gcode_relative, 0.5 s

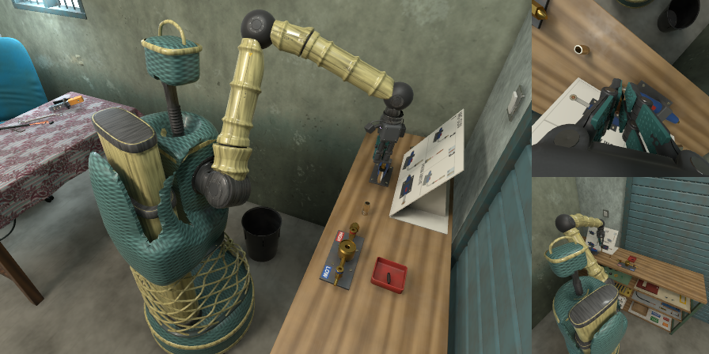R 512 -543 175, 0 0 -100, 80 60 0, 9. Base. Camera -457 -903 856, 56 53 -63, 69 -72 0

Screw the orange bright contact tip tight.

G91 G1 X-0.4 Y0.2 Z0.5 A0.0 B0.0 C-0.4 S18.7
